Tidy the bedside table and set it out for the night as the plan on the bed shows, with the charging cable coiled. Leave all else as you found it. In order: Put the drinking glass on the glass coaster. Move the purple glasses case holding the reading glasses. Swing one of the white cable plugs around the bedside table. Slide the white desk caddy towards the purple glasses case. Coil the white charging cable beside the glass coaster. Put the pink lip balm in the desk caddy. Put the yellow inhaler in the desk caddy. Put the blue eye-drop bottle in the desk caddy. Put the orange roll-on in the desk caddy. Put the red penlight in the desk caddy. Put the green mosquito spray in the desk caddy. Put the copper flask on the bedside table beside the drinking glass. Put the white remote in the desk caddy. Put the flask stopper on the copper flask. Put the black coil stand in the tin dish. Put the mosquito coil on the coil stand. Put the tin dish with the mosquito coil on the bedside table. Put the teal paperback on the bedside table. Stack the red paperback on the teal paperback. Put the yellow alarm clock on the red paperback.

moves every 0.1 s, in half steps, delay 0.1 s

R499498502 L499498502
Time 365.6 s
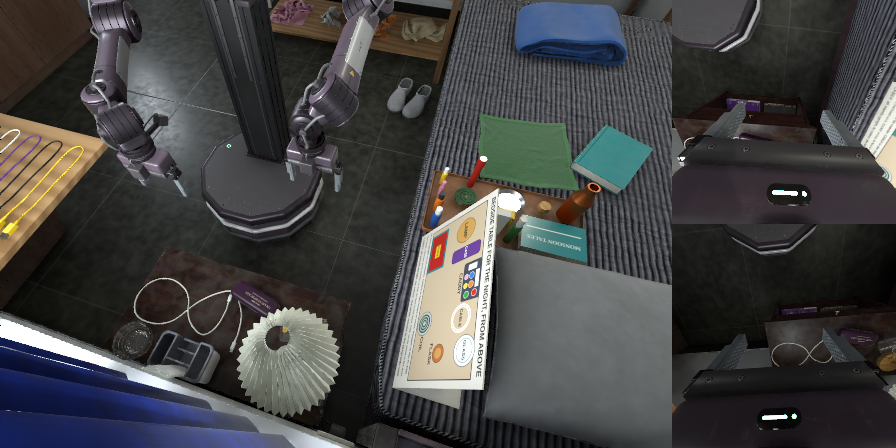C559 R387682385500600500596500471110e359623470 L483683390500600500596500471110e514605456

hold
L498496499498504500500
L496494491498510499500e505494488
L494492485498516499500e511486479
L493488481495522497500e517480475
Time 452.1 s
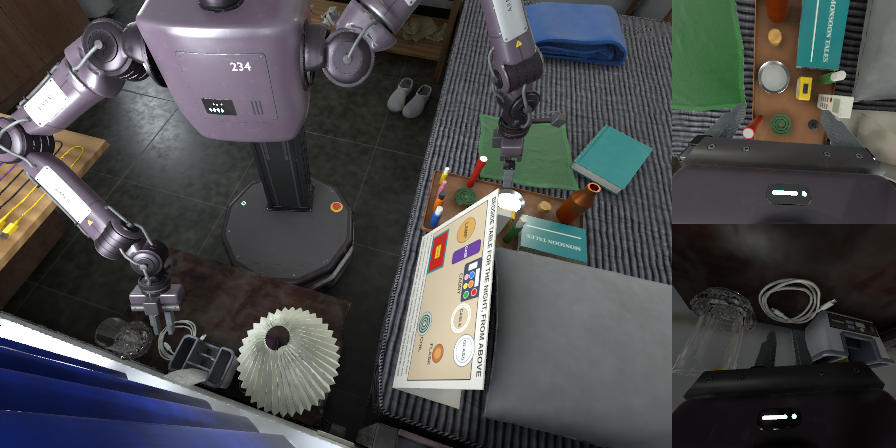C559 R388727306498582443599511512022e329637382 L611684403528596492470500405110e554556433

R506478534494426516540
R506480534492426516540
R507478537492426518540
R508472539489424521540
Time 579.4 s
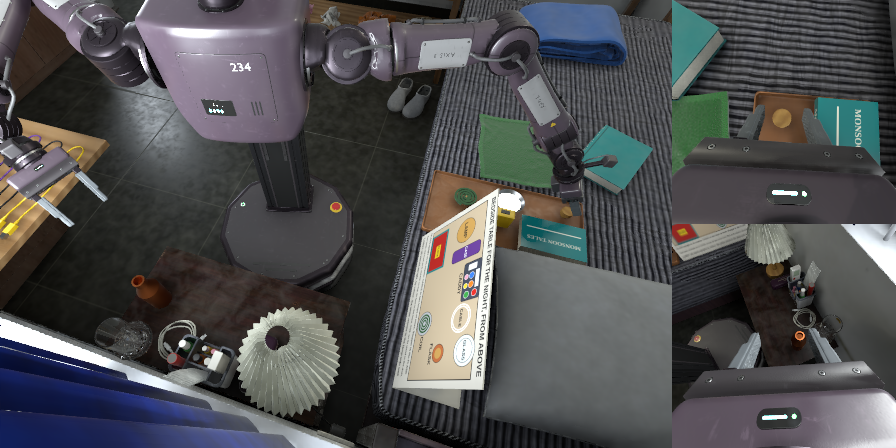C559 R366658350557571458441500419070e332590455 L669713393555582483471500404054e578601410

hold
L499508502
L500520502
L502532500
L500540500
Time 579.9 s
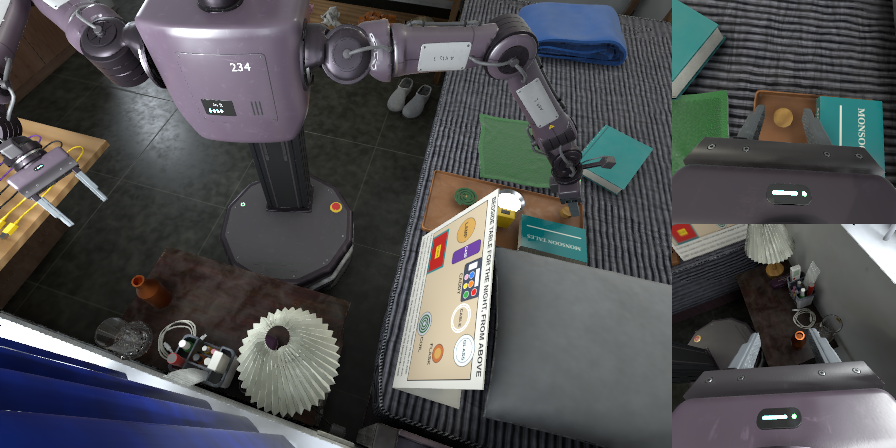C559 R366658350557571458441500419070e332590455 L669715394555582483471500404054e578603409

L498536500
L499524502
L499512502
hold
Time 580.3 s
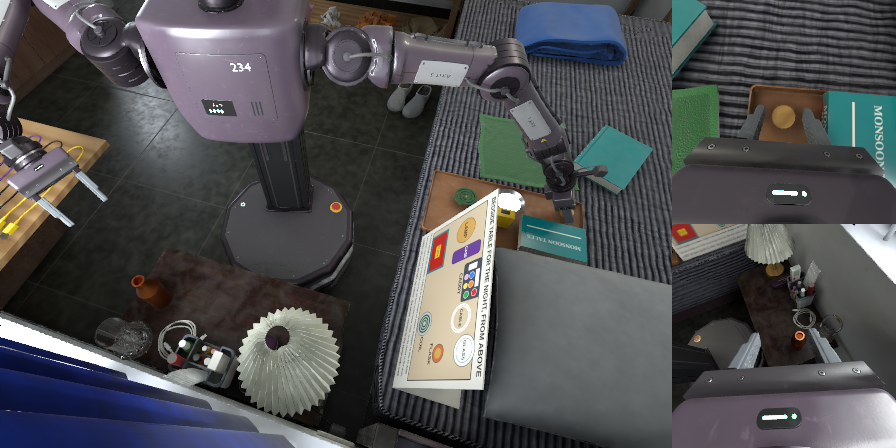C559 R366658350557571458441500419070e332590455 L669722394555582483471500404054e578611403

hold
L500496502500500500495
hold
L498498500
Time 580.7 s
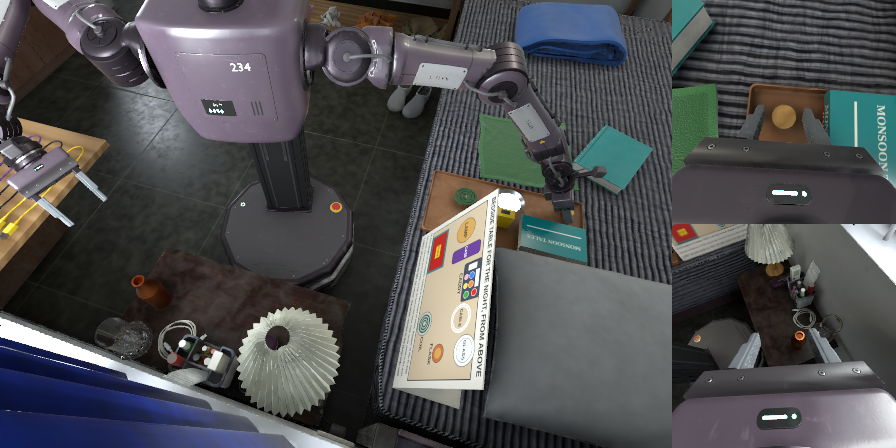C559 R366658350557571458441500419070e332590455 L669723394555582483471500404054e578612403

hold
L498496500500500498495
L498496500500500500495
L500498500498500500495
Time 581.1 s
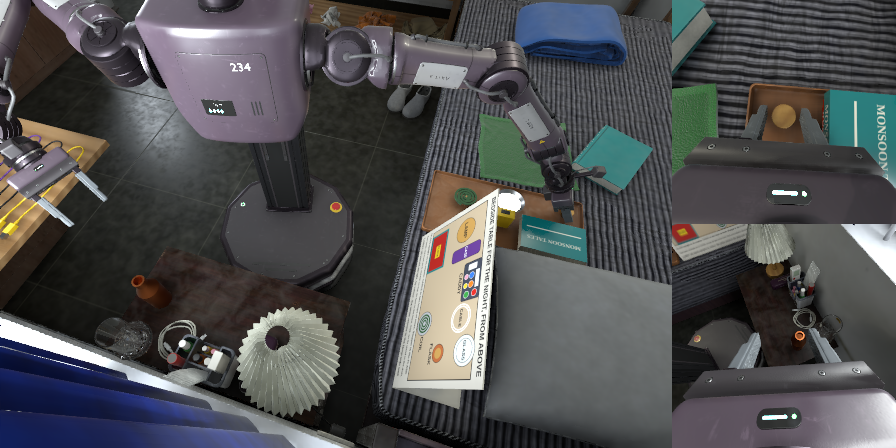C559 R366658350557571458441500419070e332590455 L669723394555582483471500404044e578612403

L500498500498500500495
L499498502500500500495
L499496502500500500495
L498498500500500500495
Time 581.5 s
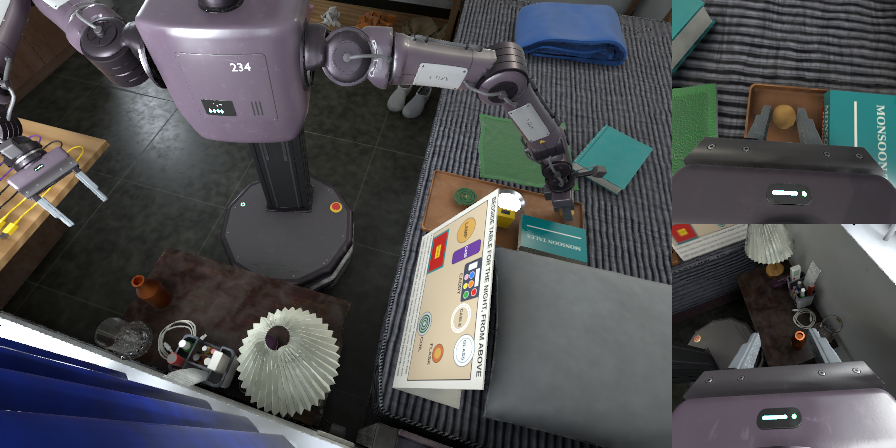C559 R366658350557571458441500419070e332590455 L669723394555582483471500404034e578612403

L500498500500500500495
hold
L499498502500500498495
L499496502
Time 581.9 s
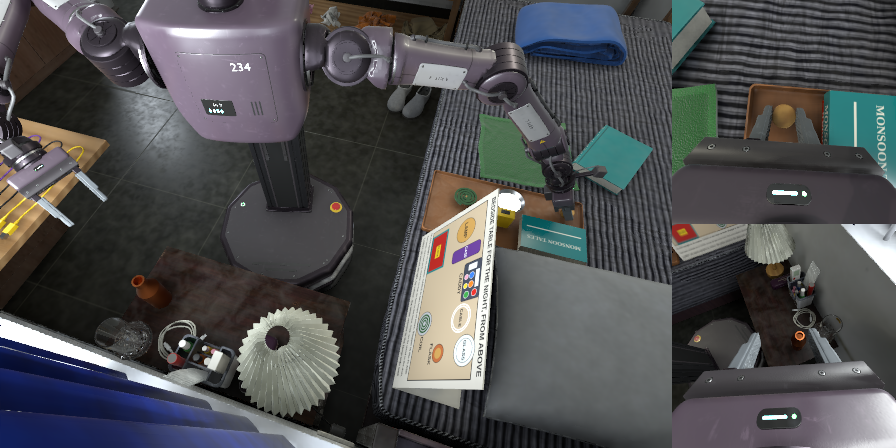C559 R366658350557571458441500419070e332590455 L669723394555582483471500404032e578613403

L498488500
L500476500
L498462500
L498452500
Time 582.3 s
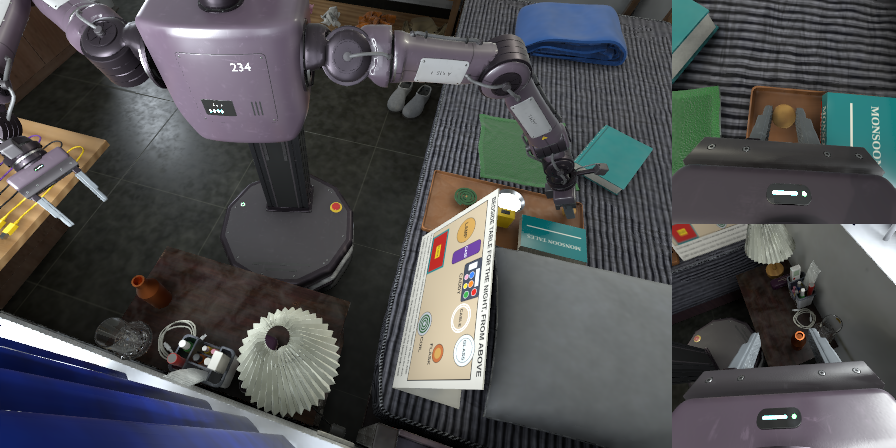C559 R366658350557571458441500419070e332590455 L669720394555582483471500404032e578610404

L498456500
L498470500500500502500
L498484500
L500494500
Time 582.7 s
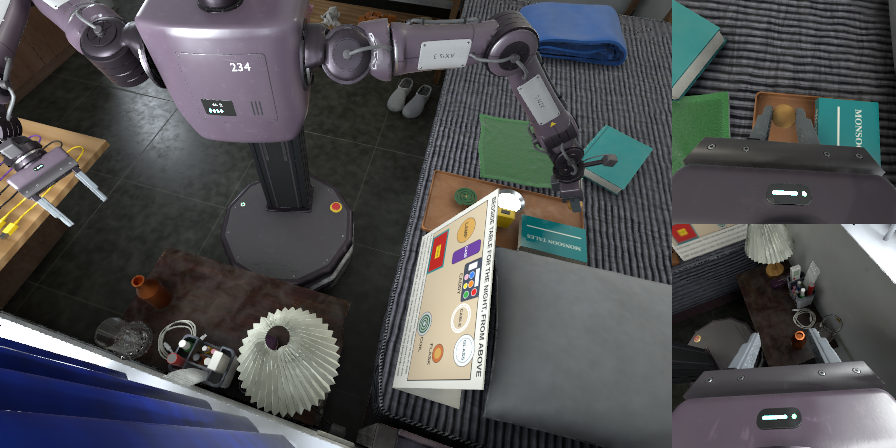C559 R366658350557571458441500419070e332590455 L669712394555582483471500404032e578601410

hold
hold
hold
L488484501500506500500
L474470502499514502500e496462517
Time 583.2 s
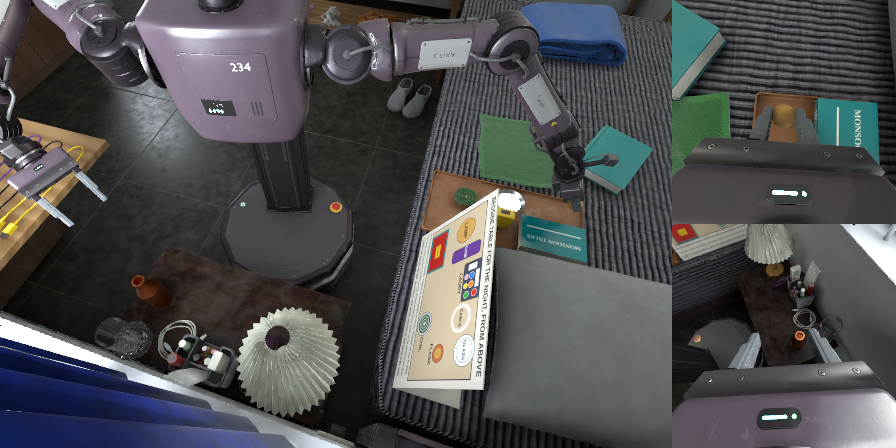C559 R366658350557571458441500419070e332590455 L669712394554582483471500404032e578601410

L449456502495524505500
L420450501492536510500
L390452498491544513500
L370460497489548515500
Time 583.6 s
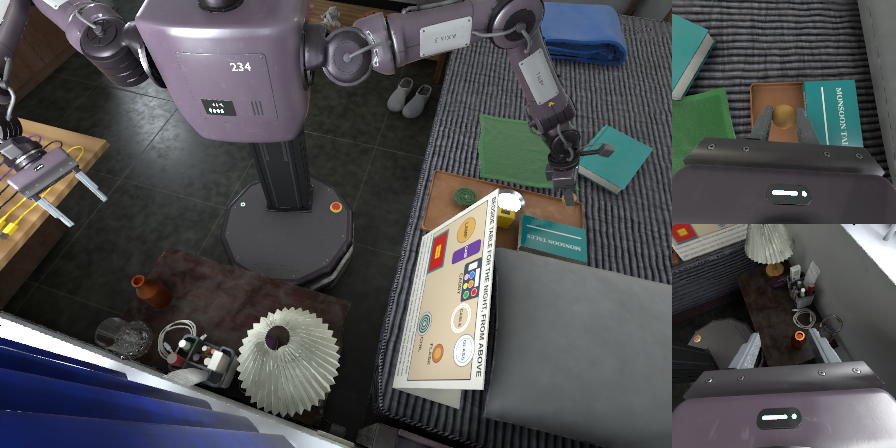C559 R366658350557571458441500419070e332590455 L658704394547583472454496411032e576588417

L360470491489550513500
L357480488490550511500
L358490483492550508500
L359498481493548506500e488476501
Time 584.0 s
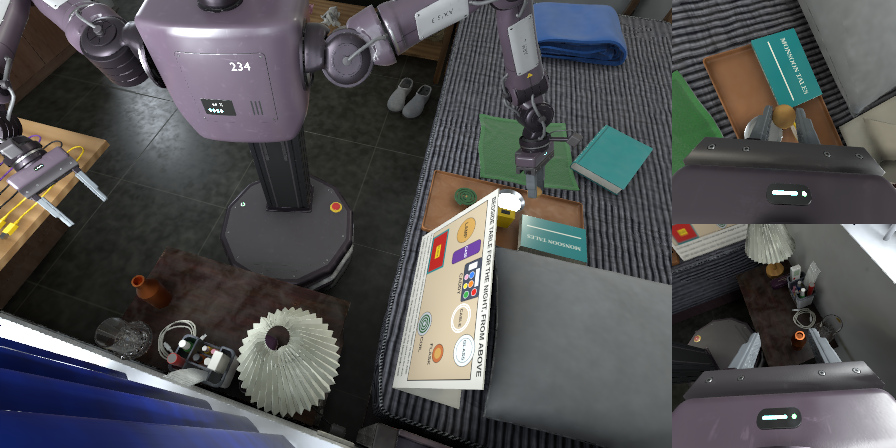C559 R366658350557571458441500419070e332590455 L628697392526584452426485434032e570574421

L360506477495546503500e491482496
L359512473496544499500
L361518472495544497500
L361522472497546497500
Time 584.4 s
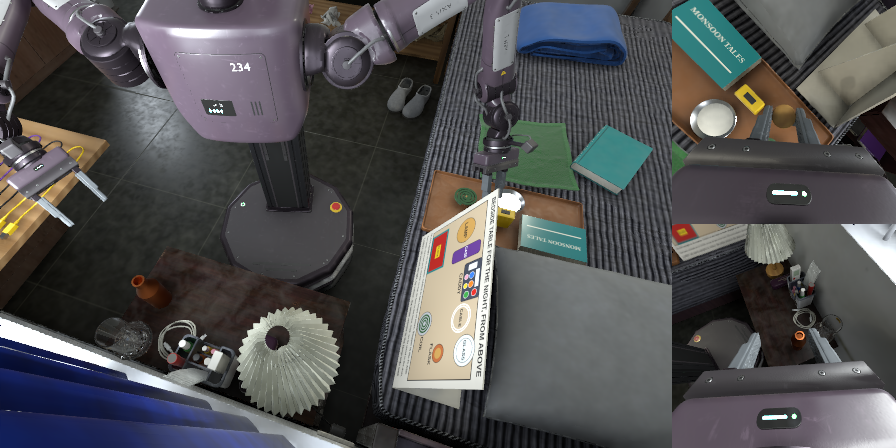C559 R365658350557571458441500419070e332590455 L598698387506582444408482464032e568570420

L363524472497546497500
L365528469497546497500
L367532469497546497500
L369536468497548497500e519536485
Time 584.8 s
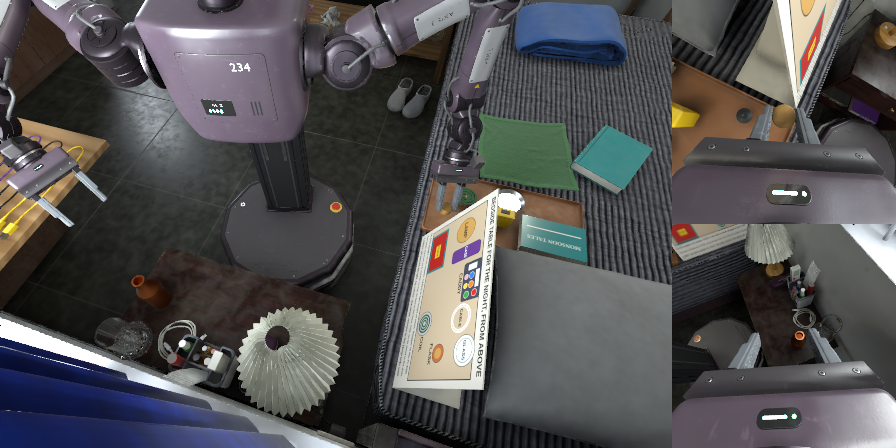C559 R365658350557571458441500419070e332590455 L567703381489581442401485498032e570572414

L374538463498550499500e519546487
L376542456498552499500e520554483
L377544454498552499500e520564481
L379542451496550501500
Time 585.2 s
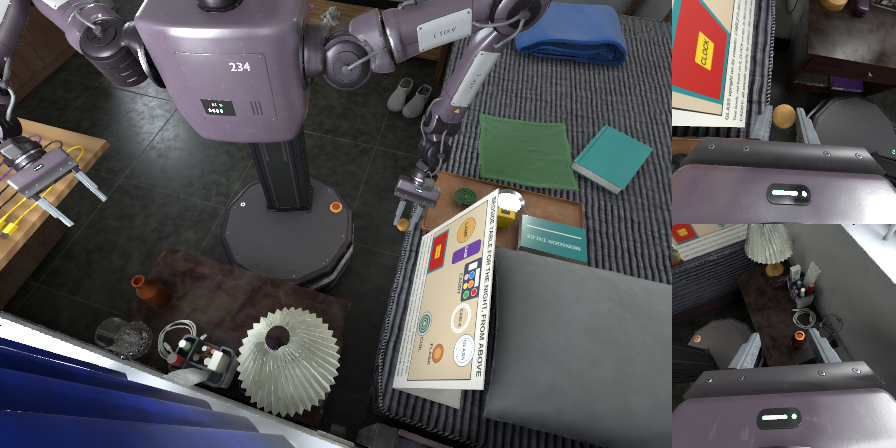C559 R365658350557571458441500419070e332590455 L539712373469580449407488536032e575583411

L379536453497550503500
L377528454495548505500
L373512459496544507500
L370494464496540507500
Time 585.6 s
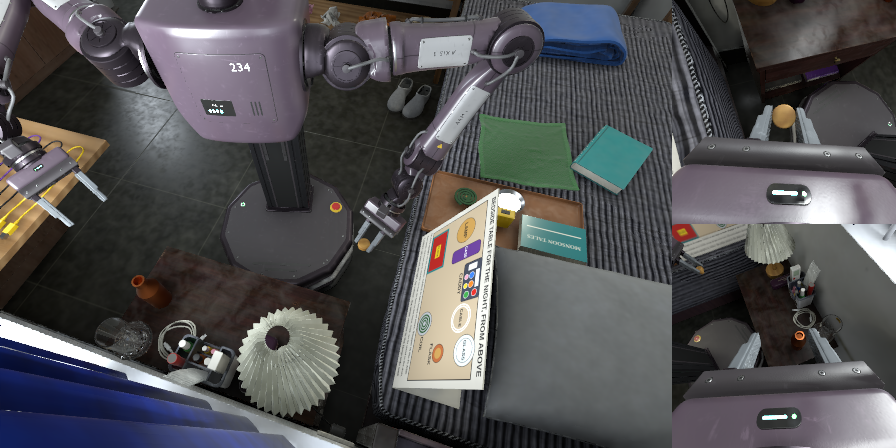C559 R365658350557571458441500419070e332590455 L515720364452578460425488565032e578600405

L371476470496534507500
L372464472496528507500
L374458473495522505500
L375454477495518505500
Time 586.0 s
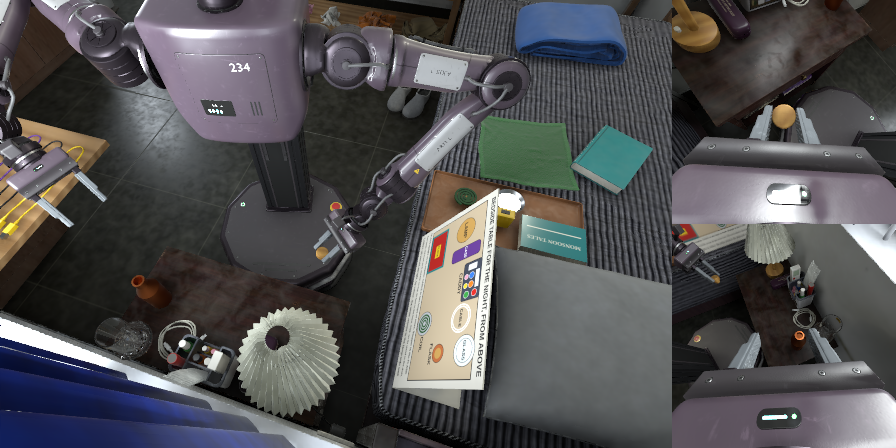C559 R365658350557571458441500419070e332590455 L482717355437573474450487586032e577616399

L375456477495514505500e467576440
L374458475497510503500
L376460473496508499500
L376466473497506497500
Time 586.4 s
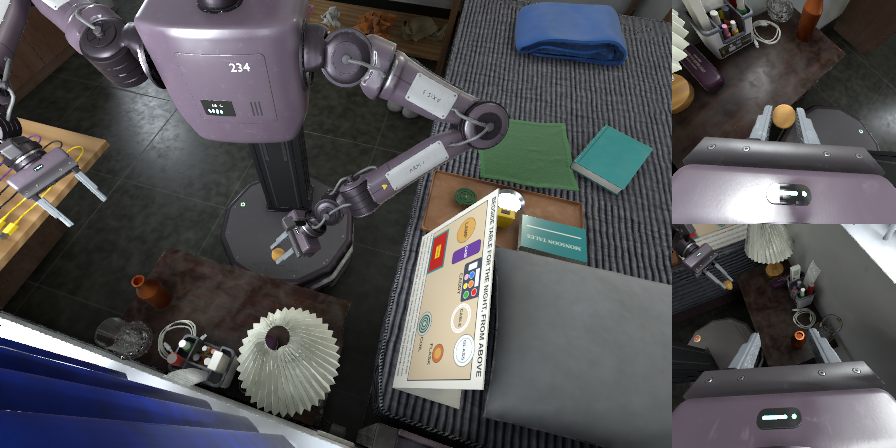C559 R365658350557571458441500419070e332590455 L454707350432570479460489591032e570633386

L374472471498504492500
L374478471498502490500
L374484471497502488500
L374488473497504486500
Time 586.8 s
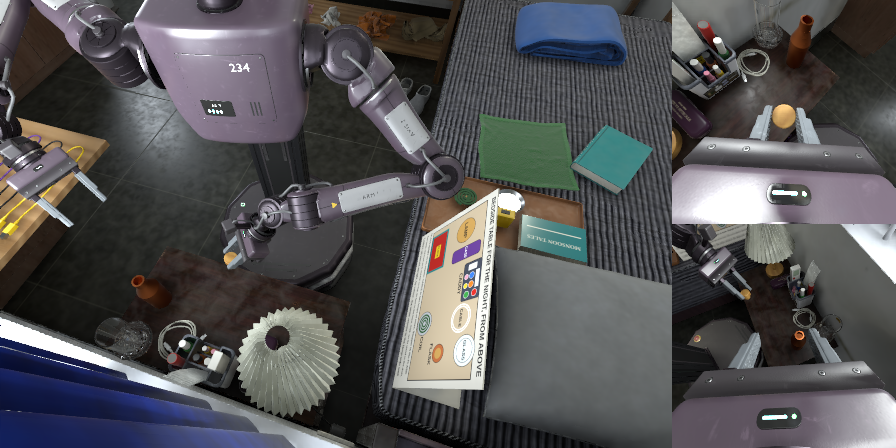C559 R365658350557571458441500419070e332590455 L426702343435573480463493593032e547651366

L372488474497508486500
L375488477499512486500
L388488480500514490500
L404488484499514494500
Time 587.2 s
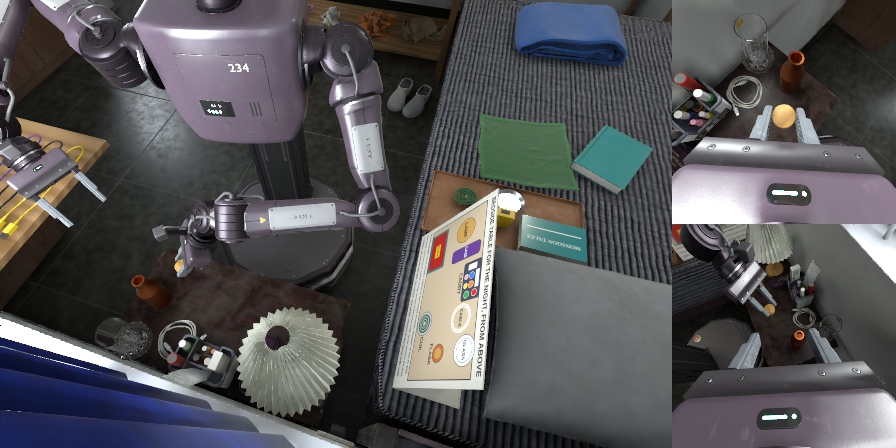C559 R365658350557571458441500419070e332590455 L397700337443580482468498595032e513654351

L434490489499512496500
L462492495500508498500
L483496496
L492498500500502500500
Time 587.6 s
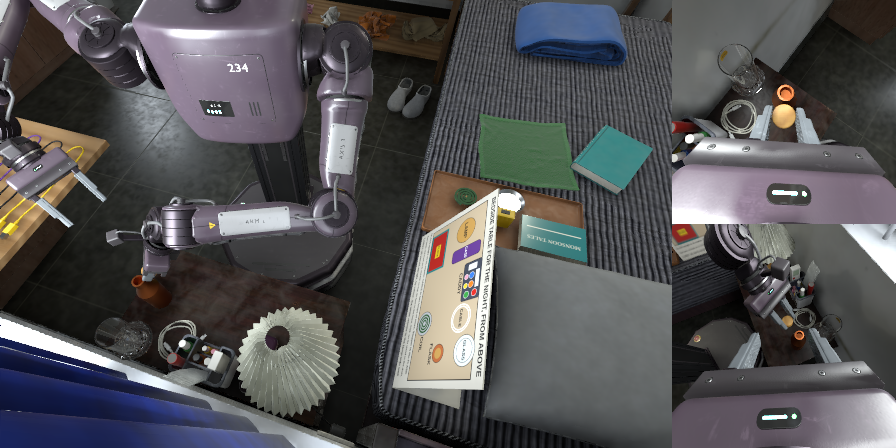C559 R365658350557571458441500419070e332590455 L381698334445582487476500597032e496650346

hold
hold
hold
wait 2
L504498501
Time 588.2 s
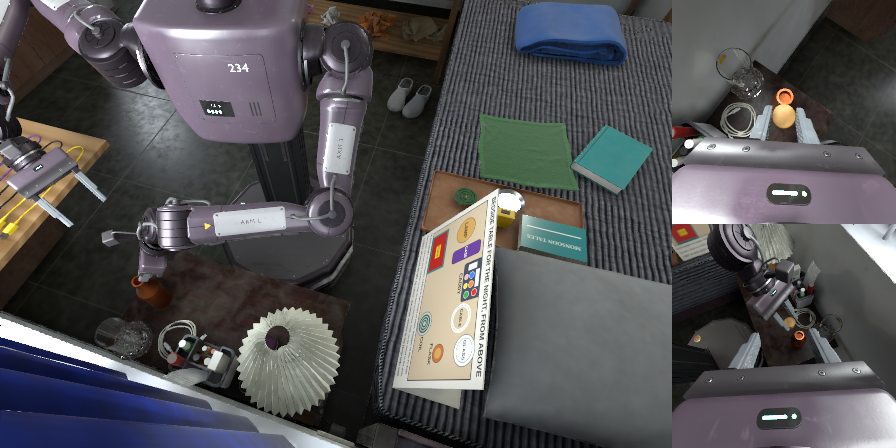C559 R365658350557571458441500419070e332590455 L380698334445582487477500597032e494649346

hold
hold
hold
L485502499
L468504495
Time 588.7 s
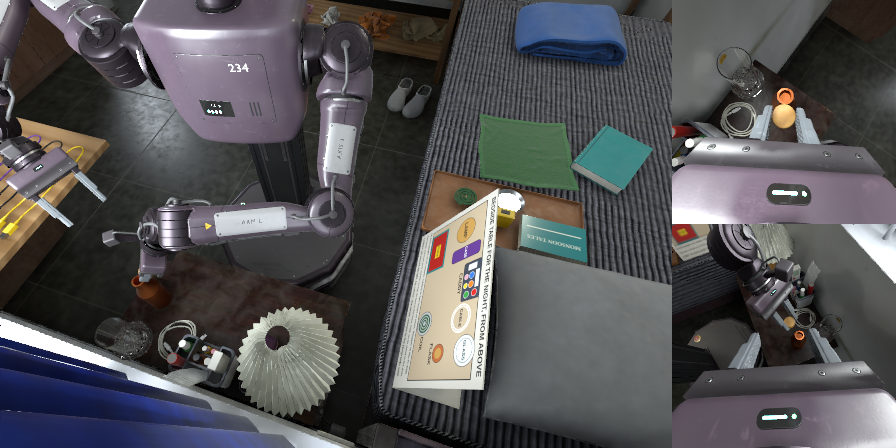C559 R365658350557571458441500419070e332590455 L381698334445582487477500597032e495649346

L457508492498500500500
L454514491
L472518495
L492522500
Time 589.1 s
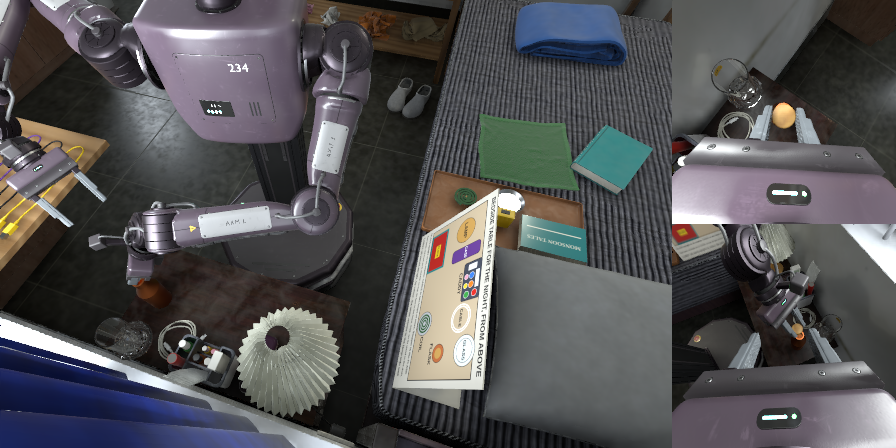C559 R365658350557571458441500419070e332590455 L372701332445582487477500597032e486648347

L502524501
L502524501
L502520501
L502516501500500500515
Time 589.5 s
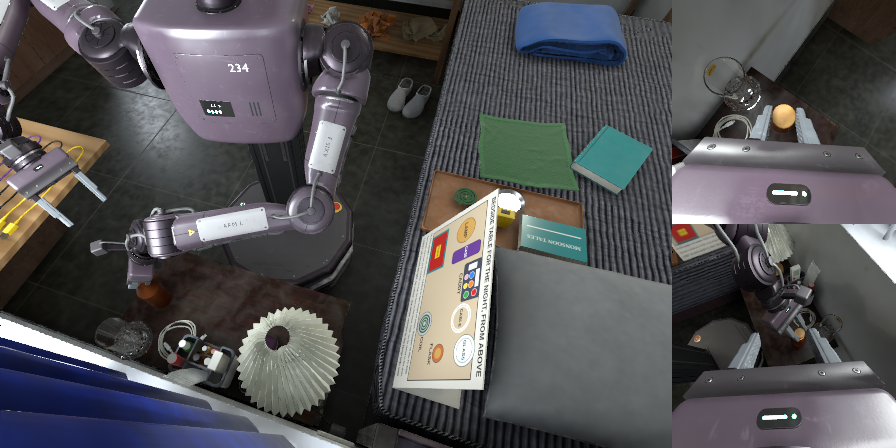C559 R365658350557571458441500419070e332590455 L370706332444582487477500597032e485649348

L502510501
hold
hold
hold
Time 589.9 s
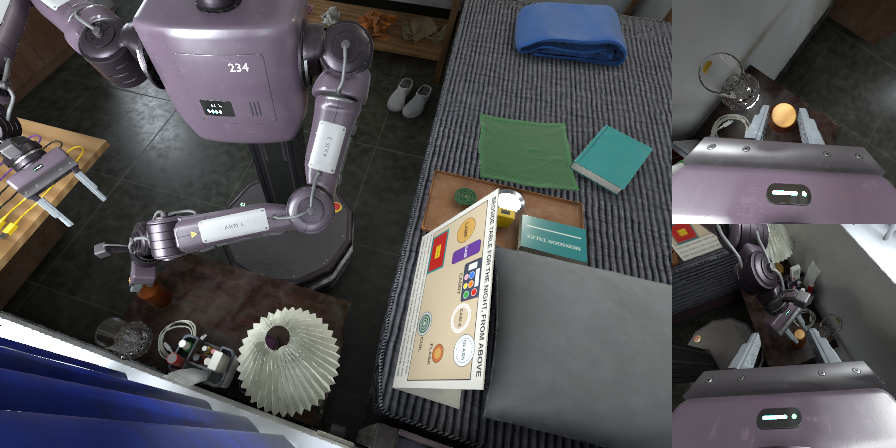C559 R365658350557571458441500419070e332590455 L371709332445582487477500597047e485649348

hold
hold
hold
L502484500
L504466501500502502500e501498498
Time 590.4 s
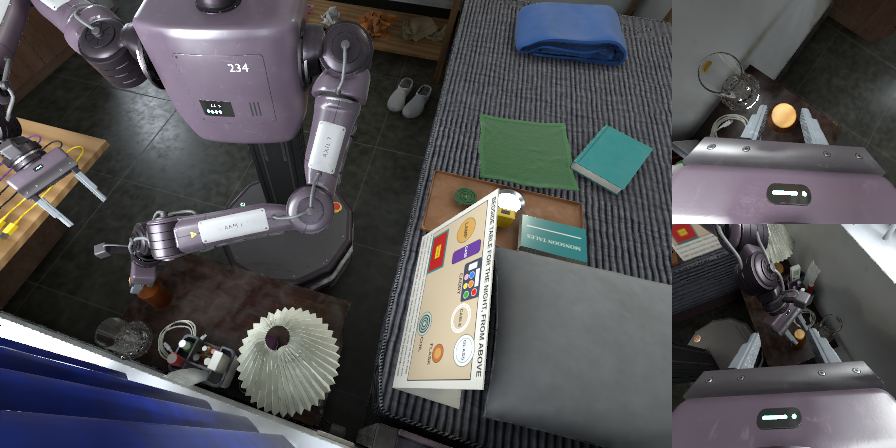C559 R365658350557571458441500419070e332590455 L371708332445582487477500597047e485649348

L516448506499506506500
L532444515498516511500
L553472522496534517500
L573506528495548522485
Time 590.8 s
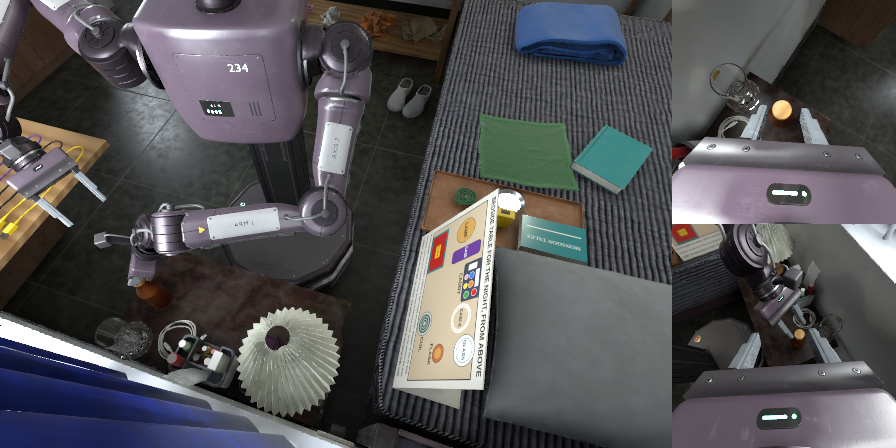C559 R365658350557571458441500419070e332590455 L375698334438578492487500599047e491649346

L592524529497546523500
L606526530502536524500e621516532
L616524529505518519500e625516548
L622520526505498513500
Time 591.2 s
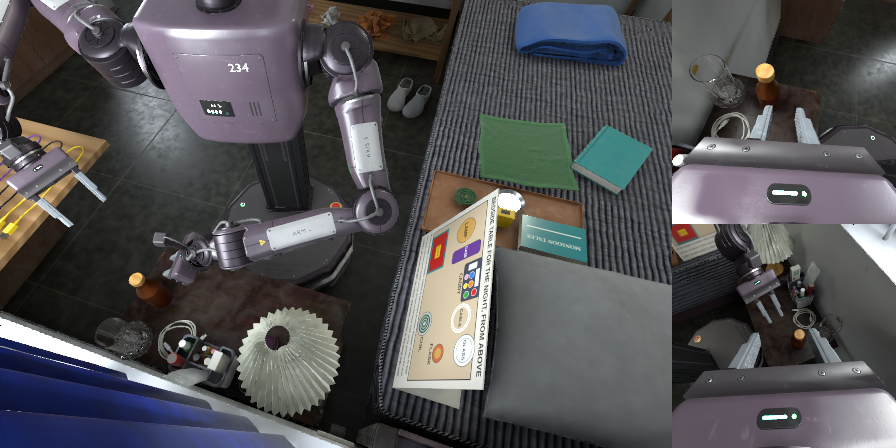C559 R365658350557571458441500419070e332590455 L397703340426567511516501599032e517651349

L624518525509484510500
L626518525512474507500
L626518527516468504500
L625518529517462502500
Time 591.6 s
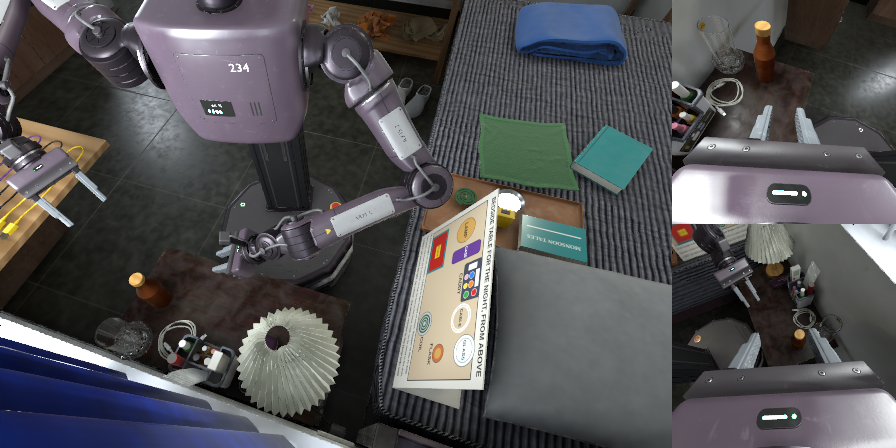C559 R365658350557571458441500419070e332590455 L424707345421561504502495600032e545651365

L623520532518458500500
L623520532520452499500
L622522536522448499500
L623524540524444496500
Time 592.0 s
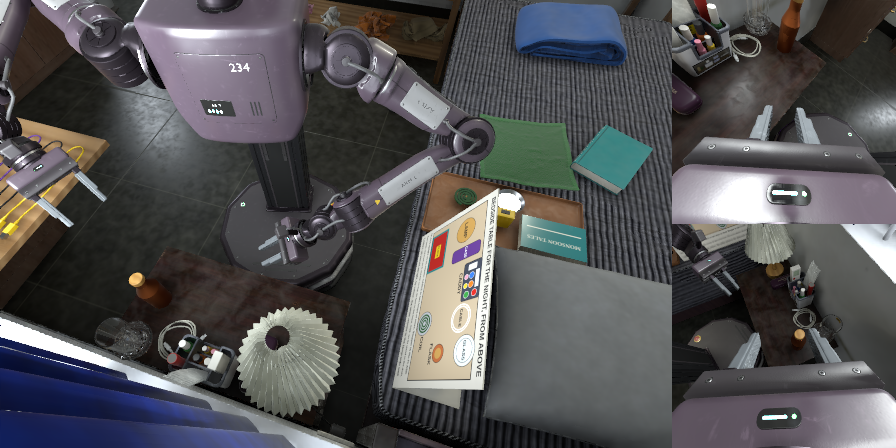C559 R365658350557571458441500419070e332590455 L448710351422562489473482595032e567639386

L624526544524440496500
L621524547524438496500
L619520549526436496500
L618518552526434496500
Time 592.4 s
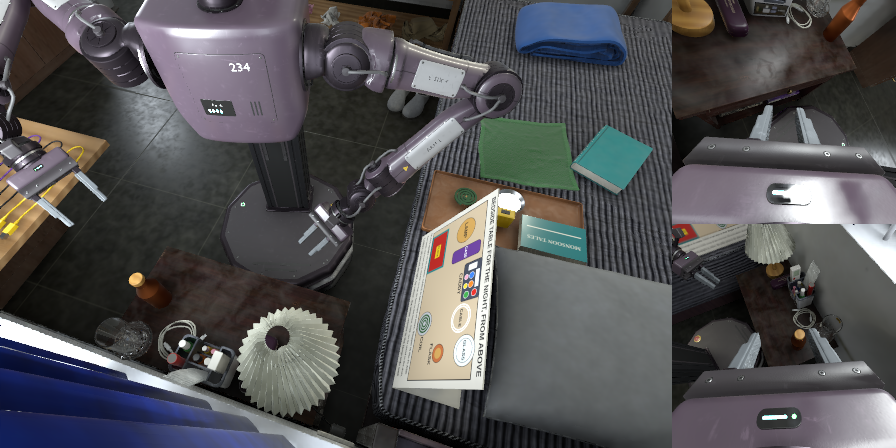C559 R365658350557571458441500419070e332590455 L479716361436569466430467563032e576619400

L616514554523434494500
L616508554523434494500
L616502554522432497500
L615496556522432497500
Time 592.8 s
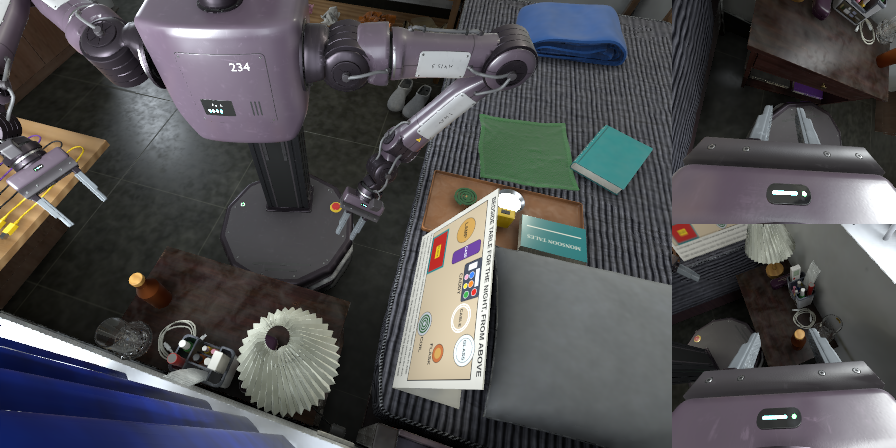C559 R365658350557571458441500419070e332590455 L505718372460579454409462514032e578604404

L617492556522434497500
L620488551519434495500
L623484548517434492500e492442502
L628480545516436490500
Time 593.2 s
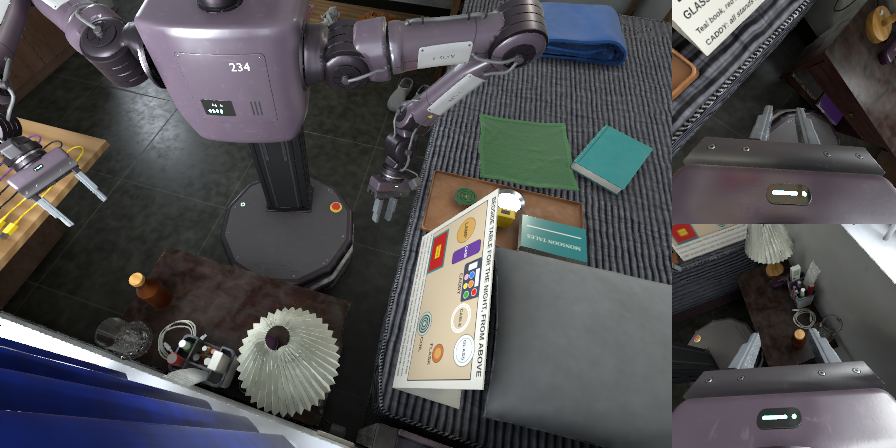C559 R365658350557571458441500419070e332590455 L529716383483587453412466468032e577593403

L632478534513442486500
L635480521511450479500
L636482502507462471500
L635484488504470464500
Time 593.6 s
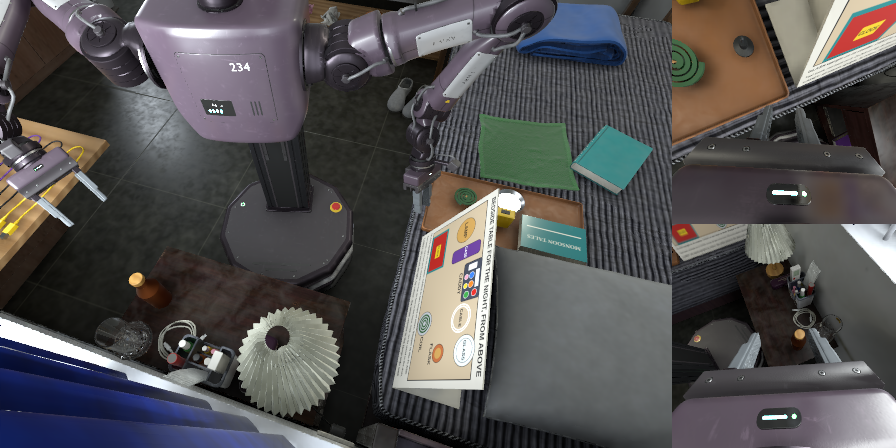C559 R365658350557571458441500419070e332590455 L558712390513591461432480429032e573579403

L618494477502478465500
L596504472501484469500
L563512480501488479500
L534514488501490487500
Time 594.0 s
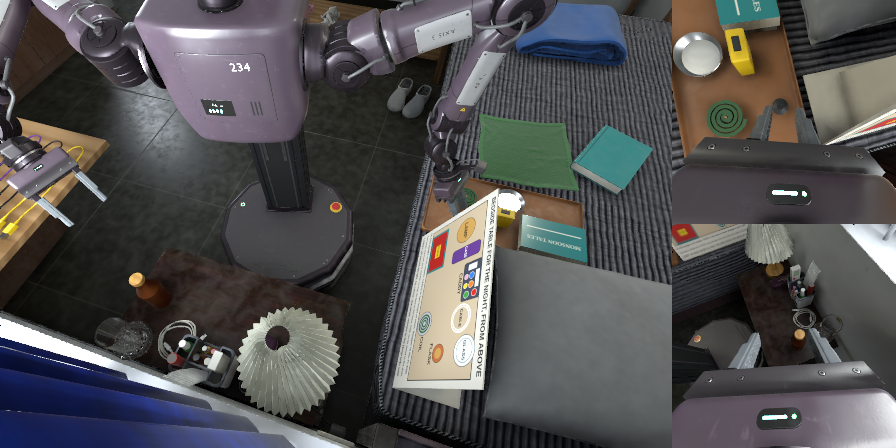C559 R365658350557571458441500419070e332590455 L586711385544584468444497417032e573577404

L515510494501494494500
L505504497
L502502500500500498500
hold
